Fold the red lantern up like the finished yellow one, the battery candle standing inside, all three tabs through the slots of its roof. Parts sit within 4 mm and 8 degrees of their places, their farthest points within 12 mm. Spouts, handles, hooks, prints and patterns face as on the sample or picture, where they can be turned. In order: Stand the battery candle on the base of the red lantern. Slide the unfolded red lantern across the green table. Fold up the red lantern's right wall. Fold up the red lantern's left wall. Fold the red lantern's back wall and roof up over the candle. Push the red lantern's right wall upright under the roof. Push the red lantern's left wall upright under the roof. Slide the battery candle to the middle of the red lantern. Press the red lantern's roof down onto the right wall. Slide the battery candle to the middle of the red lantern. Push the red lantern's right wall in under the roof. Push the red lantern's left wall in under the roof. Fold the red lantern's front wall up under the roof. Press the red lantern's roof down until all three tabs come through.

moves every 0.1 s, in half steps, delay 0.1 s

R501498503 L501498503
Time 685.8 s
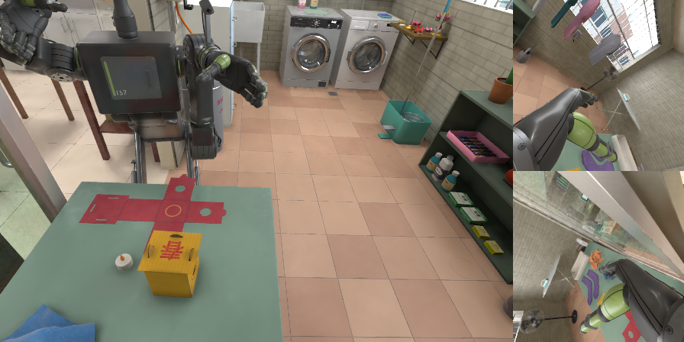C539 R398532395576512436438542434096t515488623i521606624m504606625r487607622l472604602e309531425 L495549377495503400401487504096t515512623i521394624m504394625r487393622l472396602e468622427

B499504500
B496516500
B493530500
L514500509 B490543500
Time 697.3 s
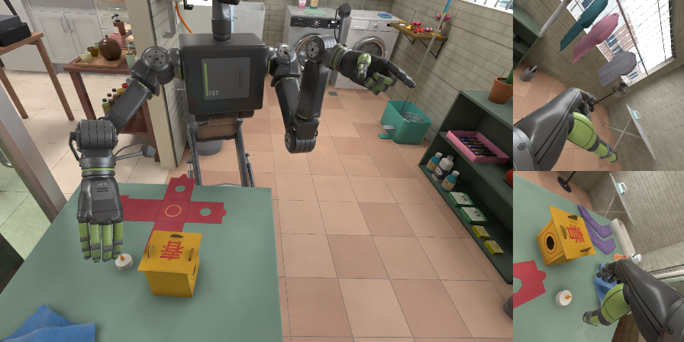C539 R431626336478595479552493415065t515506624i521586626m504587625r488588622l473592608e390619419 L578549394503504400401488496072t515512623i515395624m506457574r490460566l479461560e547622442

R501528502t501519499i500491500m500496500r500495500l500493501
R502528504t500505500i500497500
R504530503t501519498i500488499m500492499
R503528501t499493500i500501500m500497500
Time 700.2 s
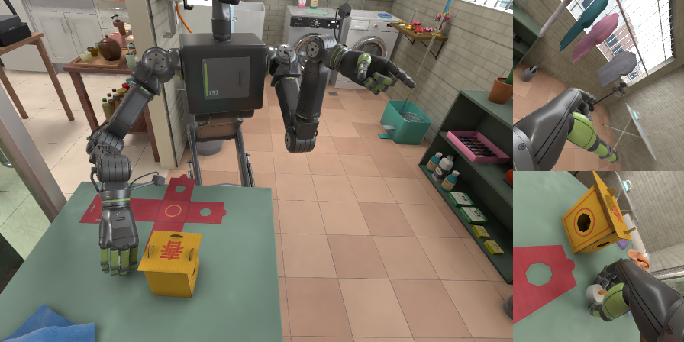C539 R432649339478595480552494415031t513523624i521568625m504568625r488570622l472572609e389628428 L578549394503504400401488496072t515512623i515395624m506457574r490460566l479461560e547622442

R501502502t504522494i499486497m500494499r500493500l500493500
R501494502t504516497i500489498r500493500l500493500
R501482502t504512498i500491498m501496499
R499464503t502508498i500493498
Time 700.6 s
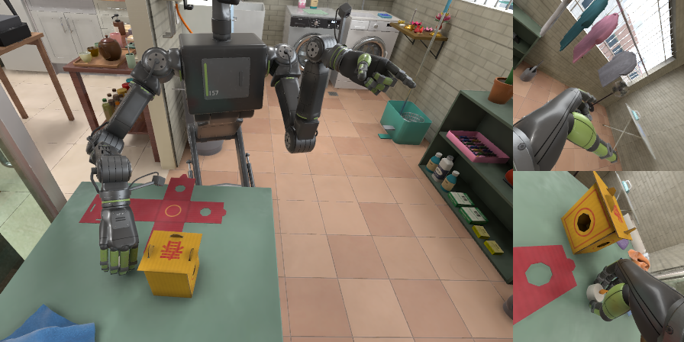C539 R432648339478595480552494415029t514524624i521568626m504567625r488563622l472565609e389628428 L578549394503504400401488496072t515512623i515395624m506457574r490460566l479461560e547622442

R499454503t500505499i500494499m500498500
R501466502t500504499i500496499
Rt500503500m500499500
Rt500502500i500497500
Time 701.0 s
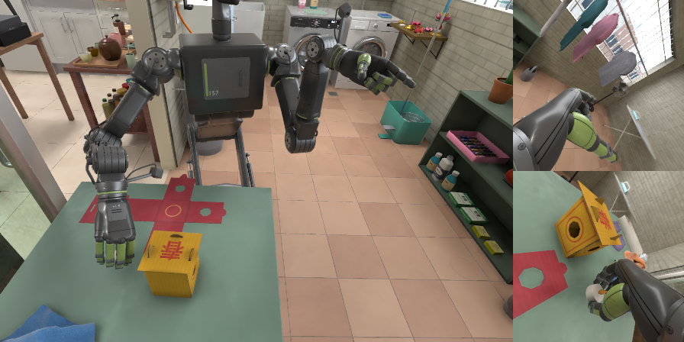C539 R432642339478595479552494415030t514522624i521568626m504567625r488562622l472564609e389626426 L578549394504503400401488496072t515512623i515395624m506457574r490460566l479461560e547622442

Rt500501500i500498500m500500499
R503496505t500501500 L501500502t500495502i500510502
R507494523500496500500i500499499 L493508504502506495500t500488502e520514513
R513492545500494500500t501501500 L485516505503514487500t500489501i500509501e541526529
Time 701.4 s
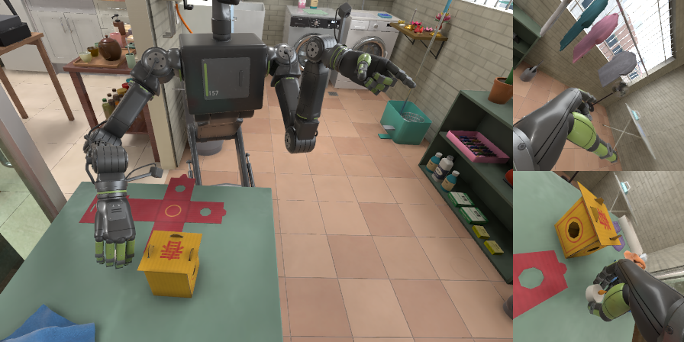C539 R432642339478595479553494415032t514521624i521568626m504567625r488562622l472564609e388626427 L578549394503504400401488497067t515510624i515400625m506457574r490460566l479461560e549623443

R523490565498490501500m500500501 L479524508502520481500t500495500i500505500e556536546
R530490579500488500500t500502500 L472530507504524476500t500498500e568540560
R533494586503486501500t500504499i500497500m500499500 L467534505506528475500t500497500i500504500e565536564
R537496584500486500500t500506499i500496500m500498500r500499500l500499500 L467536505506528475500t500487501i500513501m500500498r500499498l500499498e543534559
